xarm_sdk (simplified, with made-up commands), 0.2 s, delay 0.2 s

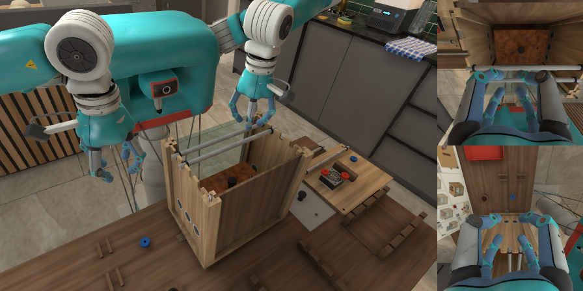R 421 -196 317, 0 -1 -100, -73 69 -1, 43, tips 0 -28 123, 28 0 123, 0 28 123, -28 0 123. L 413 114 315, 0 0 -100, 73 -69 0, 33, tips 0 23 123, 22 0 123, 0 -23 123, -23 0 123. Base. Camera 769 -221 650, -61 43 -66, 52 85 7
right.set_servo_cartesian([421.0, -195.8, 316.7, -179.7, -0.4, -133.3])
right.set_gripper_position(289)
right.move_thumb(0.0, -28.1, 123.2)
right.move_index(27.8, 0.0, 122.7)
right.move_middle(0.0, 28.1, 122.9)
right.move_ring(-27.6, 0.0, 122.7)
left.set_servo_cartesian([412.9, 113.5, 315.1, -180.0, 0.2, 46.6])
left.set_gripper_position(220)
left.move_thumb(0.0, 23.1, 123.0)
left.move_index(22.4, 0.0, 123.1)
left.move_middle(0.0, -22.9, 123.1)
left.move_ring(-22.8, 0.0, 123.0)
base.move(0.0, 0.0, 0.0)

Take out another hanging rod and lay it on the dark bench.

right.set_servo_cartesian([421.0, -195.8, 316.9, -179.7, -0.4, -133.3])
right.move_index(27.1, 0.0, 122.6)
right.move_middle(0.0, 27.4, 122.7)
right.move_ring(-27.9, 0.0, 122.8)
left.set_servo_cartesian([416.0, 71.1, 276.0, -180.2, 0.3, 46.7])
left.move_thumb(0.0, 23.6, 123.0)
left.move_index(22.6, 0.0, 122.9)
left.move_middle(0.0, -23.5, 122.8)
left.move_ring(-23.2, 0.0, 122.6)
base.move(0.1, 0.0, 0.0)
